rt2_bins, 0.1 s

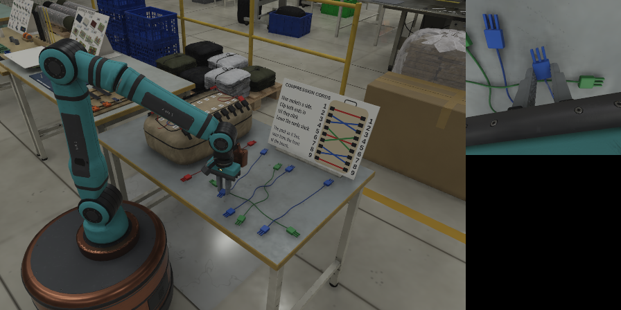R 488 -281 44, 0 0 -100, -59 80 0, 22. Camera 107 -1217 884, 34 76 -56, 91 -41 0

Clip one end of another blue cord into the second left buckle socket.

0 140 134 141 128 128 128 255
